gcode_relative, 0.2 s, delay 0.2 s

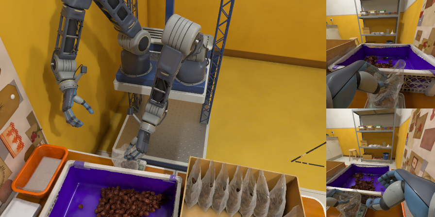R 642 -192 290, 15 73 -67, 98 -21 0, 50, tips 13 8 104, 17 70 105, 3 71 105, -11 71 102. L 672 -37 148, 36 -64 -68, -87 -50 0, 0, tips 13 -32 104, 18 -45 105, 4 -44 105, -10 -39 102. Camera 1220 199 964, -71 -13 -69, -21 98 2

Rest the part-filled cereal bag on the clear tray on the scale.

T1 G91 G1 X0.0 Y0.0 Z0.0 A0.0 B0.0 C0.0 S50.0
T2 G91 G1 X0.0 Y0.0 Z0.0 A0.0 B0.0 C0.0 S46.7
T2 M100 (thumb) 0.1 4.2 -0.1
T2 M100 (index) 0.0 -6.4 -0.8
T2 M100 (middle) 0.2 -8.0 -0.7
T2 M100 (ring) 1.5 -2.5 -0.4
